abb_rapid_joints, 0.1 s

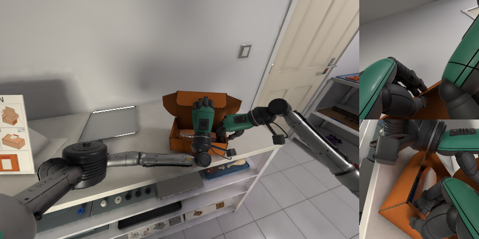R joints 48 36 -36 91 84 -76 -65, 533 -116 972, 26 11 -96, -4 99 10, 4, tips 16 36 123, 22 55 126, 5 55 125, -12 56 122, -28 51 109. L joints 65 18 -93 88 -66 -84 110, 592 -28 1095, 100 -1 -3, -3 0 -100, 6, tips 15 -39 125, 22 -60 127, 4 -60 127, -13 -59 124, -28 -55 109. Torso joints 299. Base. Head 9 33. Camera 118 13 1369, 79 12 -60, 15 -99 -1
T_ROB_R: MoveAbsJ [48.3,36.5,-35.9,90.8,83.9,-75.6,-64.6], vmax, fine, tool0;
T_ROB_R: g_MoveTo 3.5;
T_ROB_R: Set_thumb [16.4,36.4,123.5];
T_ROB_R: Set_index [22.4,54.5,125.9];
T_ROB_R: Set_middle [4.5,55.2,124.7];
T_ROB_R: Set_ring [-11.8,55.8,121.6];
T_ROB_R: Set_little [-28.1,50.9,109.3];
T_ROB_L: MoveAbsJ [64.9,18.1,-93.0,87.7,-66.0,-84.0,110.3], vmax, fine, tool0;
T_ROB_L: g_MoveTo 6.2;
T_ROB_L: Set_thumb [15.5,-39.0,124.8];
T_ROB_L: Set_index [21.6,-59.9,127.4];
T_ROB_L: Set_middle [3.9,-60.5,126.5];
T_ROB_L: Set_ring [-12.8,-58.6,123.8];
T_ROB_L: Set_little [-27.6,-54.7,109.4];
Set_torso [299.5];
Set_base [0.0,0.0,0.0];
Set_head [8.6,33.2];

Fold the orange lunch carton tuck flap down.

T_ROB_R: MoveAbsJ [48.0,36.3,-36.0,90.5,83.7,-75.3,-64.6], vmax, fine, tool0;
T_ROB_R: g_MoveTo 0.0;
T_ROB_R: Set_thumb [21.4,66.4,109.5];
T_ROB_R: Set_index [19.4,33.6,115.9];
T_ROB_R: Set_middle [5.0,46.1,120.0];
T_ROB_R: Set_ring [-11.3,50.7,119.6];
T_ROB_R: Set_little [-28.0,50.9,109.3];
T_ROB_L: MoveAbsJ [65.3,20.8,-90.1,96.5,-59.9,-82.8,103.1], vmax, fine, tool0;
T_ROB_L: g_MoveTo 10.4;
T_ROB_L: Set_thumb [15.5,-36.0,124.8];
T_ROB_L: Set_index [21.8,-60.6,127.6];
T_ROB_L: Set_middle [3.9,-63.5,126.5];
T_ROB_L: Set_ring [-12.8,-60.6,123.8];
T_ROB_L: Set_little [-27.6,-58.7,109.4];
Set_base [0.1,-0.1,0.0];
